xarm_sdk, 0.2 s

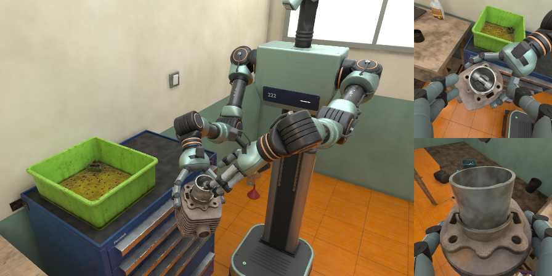R 715 -39 1143, 55 56 -63, 78 -61 14, 111, tips 0 -61 147, 12 67 146, -12 67 146. L 718 12 1246, 10 -74 -66, -96 -24 12, 73, tips 0 46 145, 12 -45 146, -12 -45 146. Camera 1225 307 1651, -75 -48 -46, -54 84 1
right.set_servo_cartesian([715.2, -39.4, 1142.6, 167.4, -50.1, 61.7])
right.set_gripper_position(750)
right.move_thumb(0.0, -61.4, 147.5)
right.move_index(11.5, 66.9, 146.3)
right.move_middle(-11.5, 67.0, 146.5)
left.set_servo_cartesian([717.7, 12.4, 1246.3, 170.0, -47.6, -68.7])
left.set_gripper_position(494)
left.move_thumb(0.0, 45.9, 145.3)
left.move_index(11.5, -44.5, 146.5)
left.move_middle(-11.5, -44.5, 146.5)

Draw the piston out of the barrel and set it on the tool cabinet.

right.set_servo_cartesian([712.9, -40.1, 1150.5, 166.2, -50.2, 62.5])
right.set_gripper_position(652)
right.move_thumb(0.0, -8.9, 142.7)
right.move_index(11.5, 18.3, 146.2)
right.move_middle(-11.5, 18.0, 146.5)
left.set_servo_cartesian([716.2, 11.1, 1248.8, 171.5, -46.8, -69.6])
left.set_gripper_position(497)
left.move_index(11.5, -44.2, 146.5)
left.move_middle(-11.5, -44.2, 146.5)
